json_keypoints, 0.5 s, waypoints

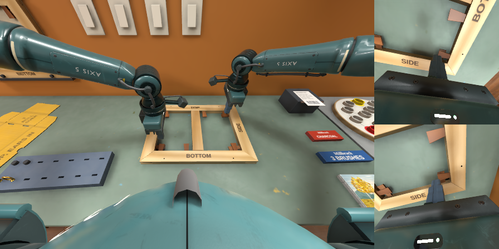R 528 -176 858, 9 0 -100, 100 0 9, 0. L 388 96 858, -1 0 -100, -100 -1 1, 0. Base. Head 0 47. Camera 109 0 1216, 68 0 -73, 0 -100 0
{"right": {"points": [516.5, -175.8, 977.4, 517.7, -175.9, 857.0, 537.6, -175.9, 858.8]}, "left": {"points": [388.7, 95.5, 978.2, 377.8, 95.7, 858.3, 397.8, 95.9, 858.1]}, "base": [0.0, 0.0, 0.000], "head": [0.000, 0.822]}

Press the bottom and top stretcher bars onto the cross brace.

{"right": {"points": [590.1, -66.3, 976.1, 606.6, -66.6, 856.8, 626.1, -66.5, 861.1]}, "left": {"points": [298.8, -11.9, 979.1, 287.0, -13.4, 859.3, 307.0, -13.4, 859.0]}}
